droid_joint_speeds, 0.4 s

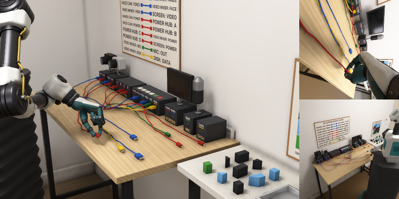R joints -51 15 130 -39 -85 52, 87 -407 48, -41 -39 -83, 69 -72 0, 1, tips 15 35 124, 16 58 126, 6 44 70, -10 40 61, -21 39 56. Torso joints 415. Base. Camera -1139 -951 600, 92 25 -31, 26 -97 -3

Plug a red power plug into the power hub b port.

[0.35, -0.19, 0.25, 0.10, 0.39, -1.22, 1.00, 0.001, 0.005, -0.003, 0.000, -0.005, -0.003, 0.000, 0.001, -0.011, -0.002, 0.003, -0.008, -0.002, 0.004, -0.009, 0.000, 0.000, 0.000, 0.000]
